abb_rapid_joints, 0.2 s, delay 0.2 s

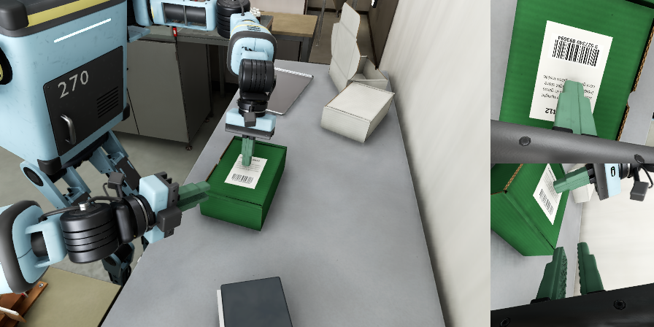R joints 62 61 -55 105 -51 32 25, 520 -182 167, 39 88 -27, 10 25 96, 14. L joints 104 18 -96 79 96 -68 -26, 536 11 102, 2 -28 -96, -100 -7 0, 0. Torso joints 477. Base. Camera 756 -536 600, -29 70 -65, 92 39 1
T_ROB_R: MoveAbsJ [61.8,60.6,-55.2,104.6,-51.0,31.9,24.7], vmax, fine, tool0;
T_ROB_R: g_MoveTo 14.3;
T_ROB_L: MoveAbsJ [104.4,17.7,-96.0,79.5,95.8,-68.2,-25.7], vmax, fine, tool0;
T_ROB_L: g_MoveTo 0.0;
Set_torso [476.7];
Set_base [0.0,0.0,0.0];

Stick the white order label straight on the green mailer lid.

T_ROB_R: MoveAbsJ [60.8,63.7,-53.3,105.9,-49.0,32.4,24.4], vmax, fine, tool0;
T_ROB_L: MoveAbsJ [103.2,16.7,-96.2,78.1,95.1,-67.5,-26.1], vmax, fine, tool0;
Set_base [0.0,0.1,0.0];
